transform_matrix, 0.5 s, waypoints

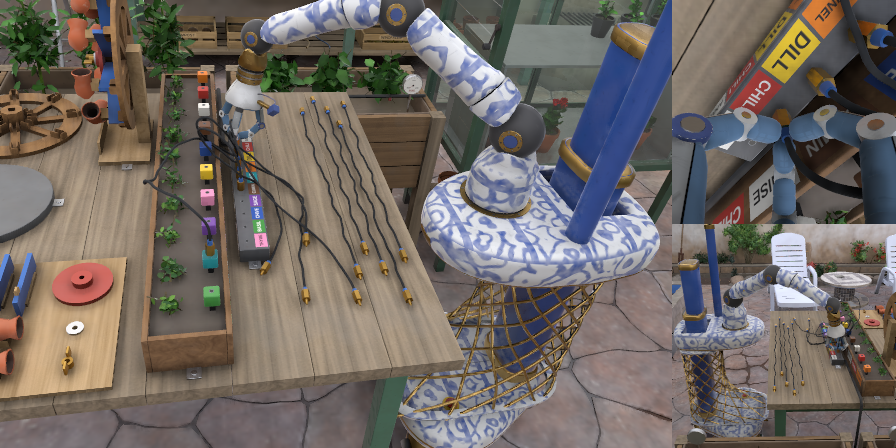R 609 -301 59, 21 8 -97, 96 16 22, 9, tips 0 -11 132, 12 7 132, -10 6 132. Base. Camera 703 930 805, -22 -74 -63, -97 22 9
matrix: -0.174 0.962 0.211 0.609 0.984 0.161 0.079 -0.301 0.042 0.221 -0.974 0.059; gripper: 0.009; thumb: 0.000 -0.011 0.132; index: 0.012 0.007 0.132; middle: -0.010 0.006 0.132
base: 0.000 0.000 0.000

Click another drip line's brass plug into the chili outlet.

matrix: -0.173 0.966 0.195 0.608 0.984 0.163 0.068 -0.301 0.034 0.203 -0.978 0.035; gripper: 0.018; thumb: 0.000 0.011 0.112; index: -0.018 -0.010 0.099; middle: 0.019 -0.011 0.098
base: 0.000 0.000 0.001
